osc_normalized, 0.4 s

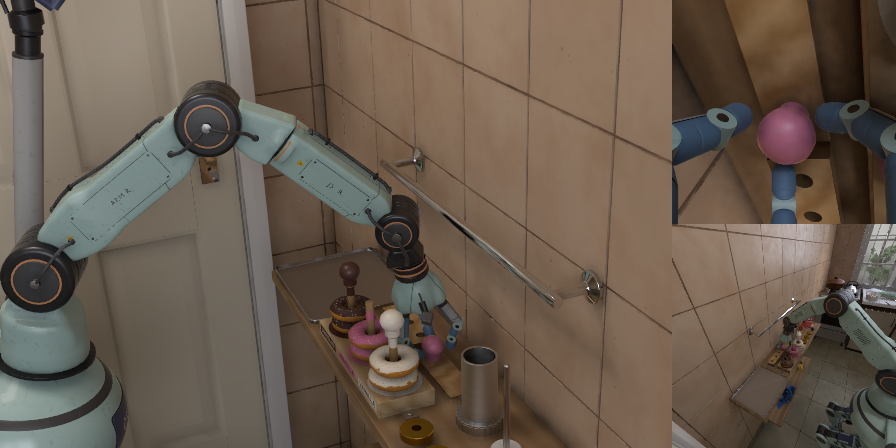R 595 -66 38, 23 6 -97, -81 57 -15, 48, tips 0 -32 146, 28 16 147, -28 16 147. Base. Camera 233 -1442 903, 14 90 -40, 98 -18 -7

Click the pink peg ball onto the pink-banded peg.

[0.000, 0.000, 0.000, 0.000, 0.000, 0.000, 0.52, 0.000, 0.035, -0.002, -0.020, -0.013, 0.001, 0.026, -0.013, -0.001, 0.000, 0.000, 0.000]
